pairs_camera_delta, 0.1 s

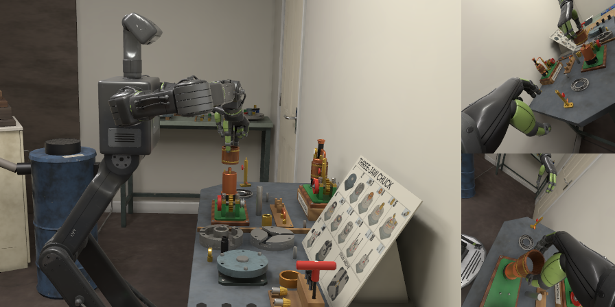R 2 -23 1691, -4 98 19, 23 -18 96, 51, tips 16 11 124, 24 77 125, 7 77 125, -10 43 56, -22 42 51. L -9 -92 2089, 26 96 -10, -64 25 72, 67, tips 15 -6 124, 24 -88 125, 6 -88 125, -10 -40 66, -21 -39 60. Base. Camera 546, 3 -98 -21

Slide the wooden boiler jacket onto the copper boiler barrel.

R: position x=+0 y=+6 z=+0 rotation rx=+0.2 ry=+0.1 rz=-0.1 grip=-15 thumb thumb_x=+1 thumb_y=+13 thumb_z=-1 index index_x=-1 index_y=-7 index_z=-1 middle middle_x=+0 middle_y=-6 middle_z=-2 ring ring_x=+0 ring_y=+0 ring_z=+0 little little_x=+1 little_y=-1 little_z=+1 | L: position x=+0 y=+0 z=-1 grip=+1 thumb thumb_x=+0 thumb_y=+0 thumb_z=+0 index index_x=+0 index_y=+0 index_z=+0 middle middle_x=+0 middle_y=-1 middle_z=+0 ring ring_x=+0 ring_y=+0 ring_z=+0 little little_x=-1 little_y=+0 little_z=-1 | base forward=+0 left=+0 turn_left=+0.0
